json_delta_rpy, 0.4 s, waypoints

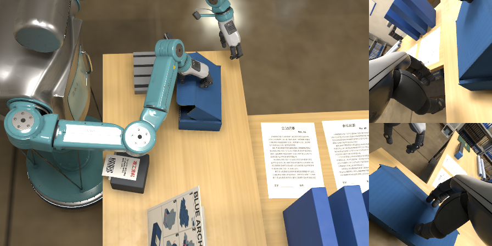R 513 75 177, -10 -1 -100, 99 9 -10, 50, tips 15 15 125, 21 79 125, 4 79 125. L 632 245 138, 10 4 -99, -62 78 -3, 40, tips 15 -19 124, 21 -74 125, 4 -74 125. Base. Camera 476 -663 1453, 2 41 -91, 99 10 6

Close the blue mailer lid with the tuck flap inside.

{"right": {"position": {"x": -0.9, "y": -0.2, "z": -1.5}, "grip": 0.51, "thumb": {"thumb_x": 0.0, "thumb_y": 0.1, "thumb_z": 0.1}, "middle": {"middle_x": 0.1, "middle_y": -0.5, "middle_z": 0.0}}, "left": {"position": {"x": 25.9, "y": -57.7, "z": -30.0}, "rotation": {"roll": 6.1, "pitch": -5.2, "yaw": -24.4}, "thumb": {"thumb_x": 0.1, "thumb_y": 0.0, "thumb_z": 0.0}, "index": {"index_x": 0.1, "index_y": -0.6, "index_z": -0.2}, "middle": {"middle_x": 0.1, "middle_y": 0.7, "middle_z": -0.4}}}
